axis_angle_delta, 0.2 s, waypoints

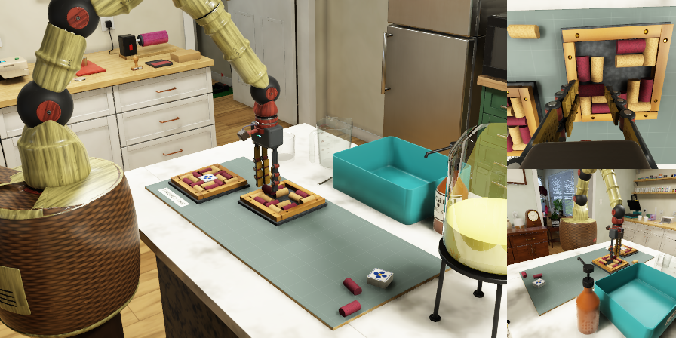R 517 -316 71, 0 0 -100, -37 -93 0, 44. Base. Camera -879 -1191 832, 76 51 -40, 54 -84 -5

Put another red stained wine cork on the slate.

position: 0.0 0.1 -1.1; rotation: -0.20 -0.16 0.97 0.5; gripper: 4.0
base: 0.0 -0.1 0.0
